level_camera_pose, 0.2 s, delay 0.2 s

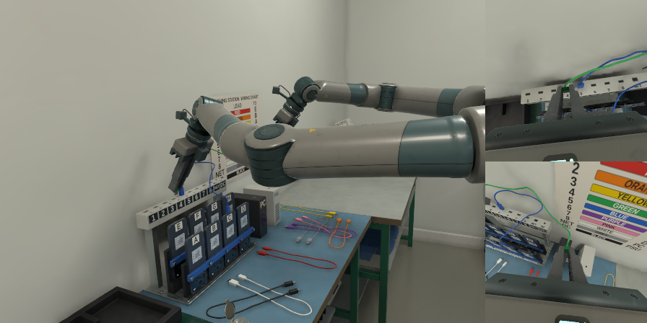R 59 224 1281, -61 77 20, 31 0 95, 12. L -214 283 1023, -46 85 26, 50 0 87, 16. Base. Camera 566, -1 21 98, 100 5 0
R515556570439577520531500595012 L446571506454585526550500587016 B500500500

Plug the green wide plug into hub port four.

R515556570439577520531500595000 L445574507454585526550500587000
